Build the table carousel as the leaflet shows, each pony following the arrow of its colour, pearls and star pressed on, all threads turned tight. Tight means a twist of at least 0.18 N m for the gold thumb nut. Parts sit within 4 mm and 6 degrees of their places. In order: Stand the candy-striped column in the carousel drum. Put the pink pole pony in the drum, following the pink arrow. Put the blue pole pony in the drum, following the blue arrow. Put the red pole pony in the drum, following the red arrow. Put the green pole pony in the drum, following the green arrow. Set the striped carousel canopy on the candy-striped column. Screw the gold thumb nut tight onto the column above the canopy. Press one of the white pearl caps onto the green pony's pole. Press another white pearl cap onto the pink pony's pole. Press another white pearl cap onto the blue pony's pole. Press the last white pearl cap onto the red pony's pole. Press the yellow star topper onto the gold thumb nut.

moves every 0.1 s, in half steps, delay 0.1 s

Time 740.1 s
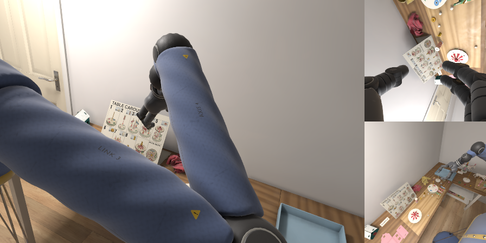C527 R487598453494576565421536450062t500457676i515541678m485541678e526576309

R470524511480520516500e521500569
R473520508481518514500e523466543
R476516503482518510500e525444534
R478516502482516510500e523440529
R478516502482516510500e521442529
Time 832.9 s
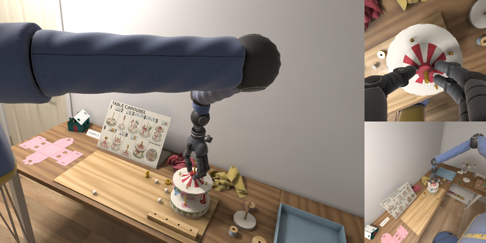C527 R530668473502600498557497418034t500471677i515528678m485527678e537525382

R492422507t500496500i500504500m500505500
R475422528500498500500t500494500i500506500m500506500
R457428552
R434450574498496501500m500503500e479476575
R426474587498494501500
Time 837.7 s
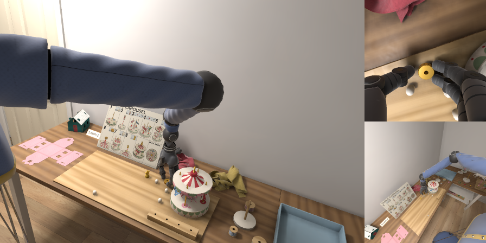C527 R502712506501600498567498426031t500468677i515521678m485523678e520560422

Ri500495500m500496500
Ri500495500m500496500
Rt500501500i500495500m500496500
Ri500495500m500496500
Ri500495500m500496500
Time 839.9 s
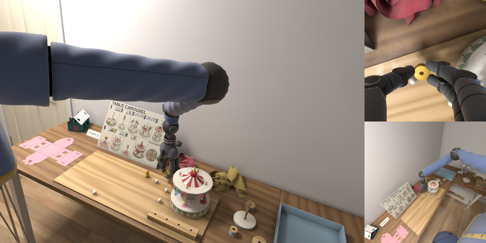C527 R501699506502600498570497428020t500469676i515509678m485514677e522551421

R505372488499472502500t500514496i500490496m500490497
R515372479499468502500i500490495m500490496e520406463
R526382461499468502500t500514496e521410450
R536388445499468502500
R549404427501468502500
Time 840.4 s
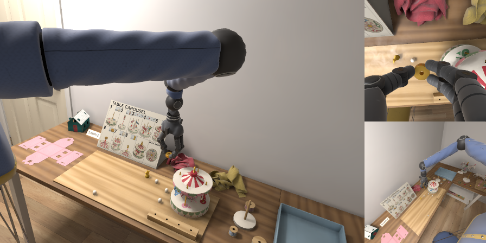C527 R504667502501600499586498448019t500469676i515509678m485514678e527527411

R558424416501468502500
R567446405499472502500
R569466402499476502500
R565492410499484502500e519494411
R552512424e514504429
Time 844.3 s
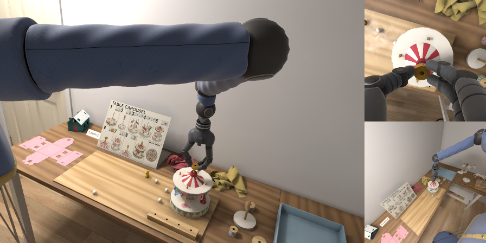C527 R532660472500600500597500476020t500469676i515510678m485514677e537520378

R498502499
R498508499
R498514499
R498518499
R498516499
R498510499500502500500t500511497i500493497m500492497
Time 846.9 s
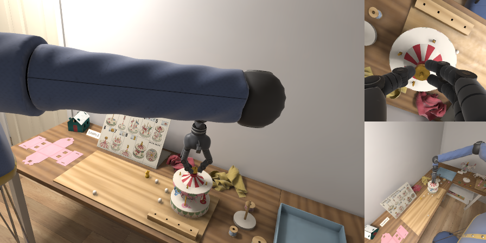C527 R529665472500600501403499524019t500470676i515508677m485515677e539545369

R499500502498600499500
R499498502500600500500i500492497m500487496
R499498502500602500500e498522501
R501500502499602498500
R502500501498602499500
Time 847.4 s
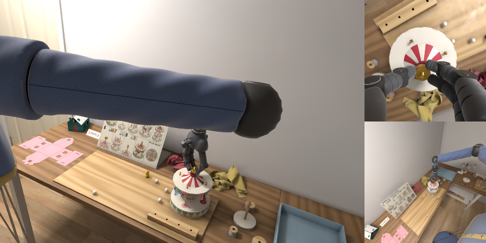C527 R529665473500600501451499587019t500471676i515509678m485515678e539548369

R502498501498602499500
R502500499500602500500e498518501
R504500499500602500500
R503498497499602498500
R503500497498592499500e499504502
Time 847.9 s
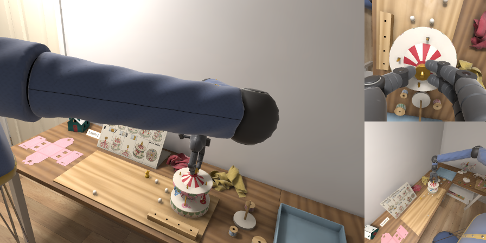C527 R530665474500600501540499592019t500471676i515509678m485515678e538553369

R503500495500576500500e503468510
R501498496500556500500t500507498i500495498m500493497e503458511
R501498496500532500500t500501500i500499500m500499500
R499500496498514501500t500499500i500502500m500502500
Rt500498500i500503500m500503500
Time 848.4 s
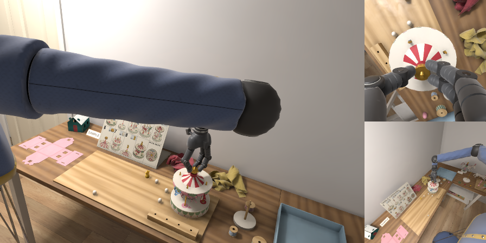C527 R531665474500600500585499553020t500470676i515509678m485515678e539548370

R497498497500502500500t500497500i500504500m500504500
Rt500493500i500510500m500510500
Rt500492500i500522499m500513500
Rt500496500
Rt500501500i500511500m500506500
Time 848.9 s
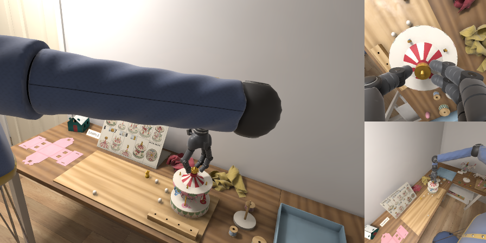C527 R531666473500600500586500551038t500463676i515521678m485525678e539548370

R497496503t500504500
Rt500505500i500499501
hold
hold
hold
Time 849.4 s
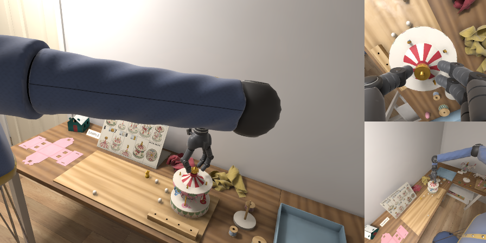C527 R531666473500600500586500551043t500466676i515532678m485531678e538548370

R491498490500476500500
R487498483500450500500
R490496486500426500500e502484493
R496496495500412500500e501480504
R499496498500404500500
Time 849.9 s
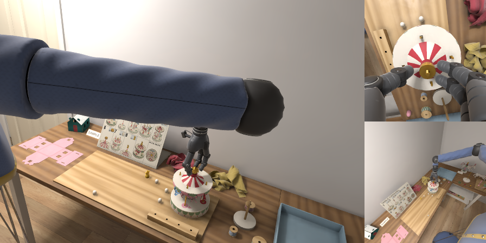C527 R530666471500600500551500586042t500466676i515532678m485531678e539545369

R500498500500404500500
R502498499498402501500e499484511
R502496499498402501500
R500496500500402500500e500480508
R498500501501404502500
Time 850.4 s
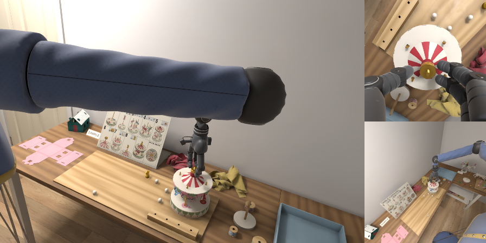C527 R531666471500600500473500596042t500466676i515532678m485531678e539541370

R500496500500404500500e498480509
R501494502500402500500
R499496502500400500500
R497498503500400500500e498484513
R499498504500400500500
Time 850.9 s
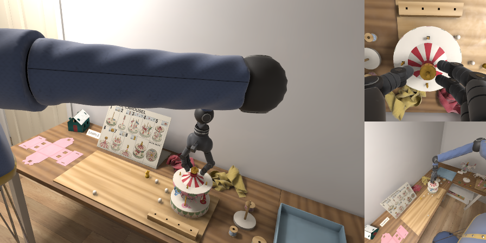C527 R532666472500600500405500531042t500466676i515532678m485531678e539534373

R499496504500398500500e497474518
R497496503500400500500
R496496501500398500500
R494498502500396500500e496480516
R495496504500400500500
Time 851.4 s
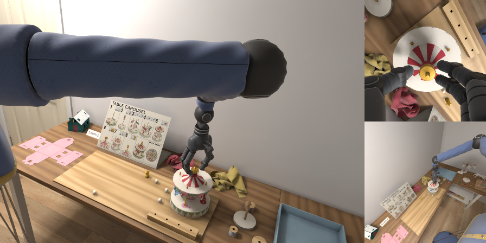C527 R532666472500600500419500441042t500466676i515532678m485531678e538528377

R495496504500398500500
R494498500498400501500e495476518
R494496502500398500500
R492496500500398500500e492472523
R494496500501400502500e493472519
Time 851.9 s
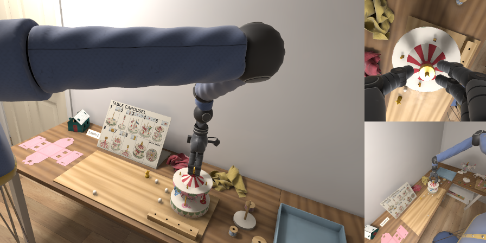C527 R531666473500600500490500401042t500466676i515532678m485531678e537522381

R493496498501398502500
R493498498500398500500
R493498498500404500500
R496496499500422500500e504516493
R498496499500444500500t500504500i500495500m500495500e512544476
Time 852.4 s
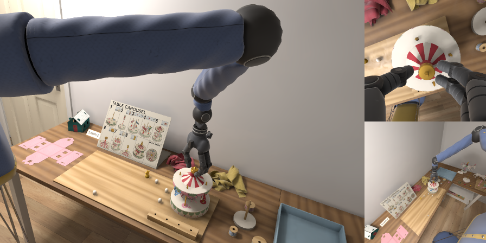C527 R530666473500600500571500430042t500466676i515532678m485531678e535514385

R499500496500472500500
R498498499t500504500i500494500m500495500
Rt500504500i500495500m500495500
Rt500504500i500495500m500495500
Rt500504500i500495500m500495500
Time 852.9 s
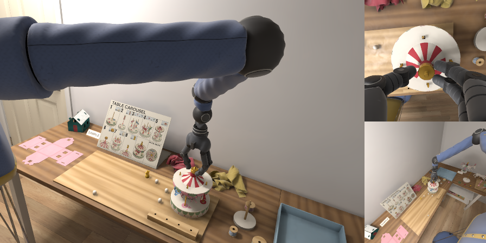C527 R530666473500600500583500444030t500472676i515524678m485525678e536519382

Rt500504500i500498500m500495500
Rt500504500i500500499m500495500
Rt500504500m500501500
Rt500501499i500497499m500498499
Rt500506497i500492498m500494497
Rt500511496i500488497m500489497
R496496501500508500500t500512496m500489497e504520493
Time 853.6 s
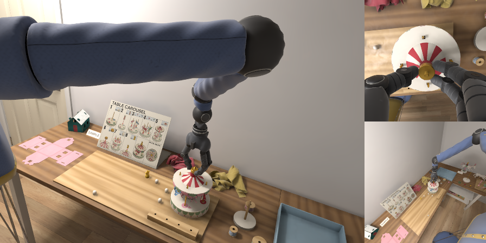C527 R530666472500600500583500444021t500477676i515522678m485520678e536519382

R496496501500530500500t500508497i500492498m500493498e509546481
R498496501500556500500t500509497m500492497
R498496501500582500500t500508497
R499496502499596498500t500510496
R501496502499602498500t500511496i500491497m500491497
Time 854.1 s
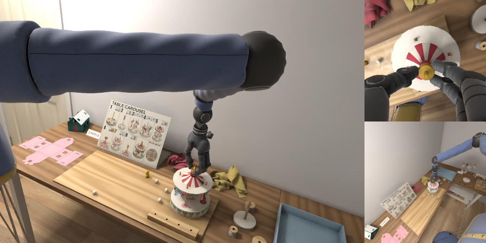C527 R530666473500600500548500413020t500478676i515521678m485520678e538528378

R501496502500602500500t500513495i500490496m500490496e503530489
R501496502502602499500m500489496
R502496499499602498500t500512496i500490497
R502496499499602498500e503522495
R502496499499594498500
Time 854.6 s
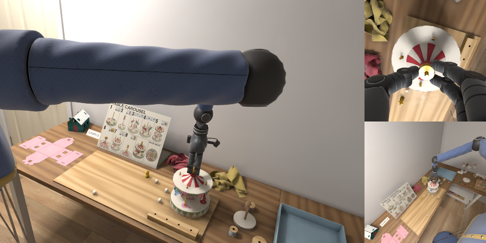C527 R531666473500600500458500409019t500478676i515521678m485520678e538535375

R501496498499588498500e501510498
R501496498499592498500
R501496496501598498500
R501496496502600499500e502520487
R501496496500598500500
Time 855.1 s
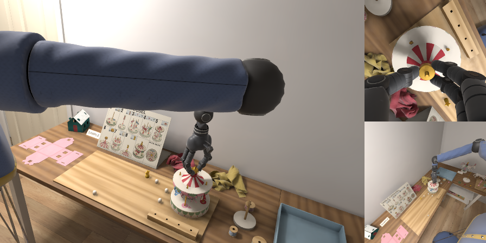C527 R531666472500600500406500465019t500479676i515521678m485520678e539538373

R499496496499598498500
R499496496499600498500e500522494
R498496494499598498500
R498496494499598498500
R496496495499598498500
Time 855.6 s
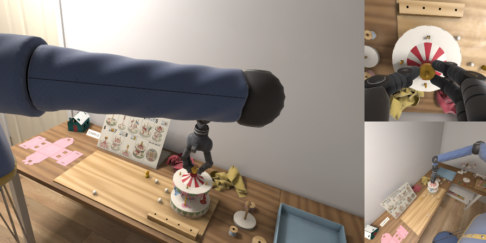C527 R531666472500600500419500559019t500479676i515521678m485520678e539545369

R496496495499598498500e499518496
R496498495499598498500
R495498497500598500500
R495496497500598500500e499520496
R495498497499598498500
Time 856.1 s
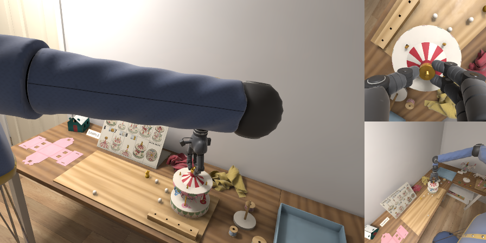C527 R531666471500600501496499600019t500479676i515521678m485520678e539549368

R495498497499598498500
R495496497500598500500e498518501
R496496499498594501500
R494498500498582501500e500484515
R496496499499566498500t500508497i500492498m500491497e502468514
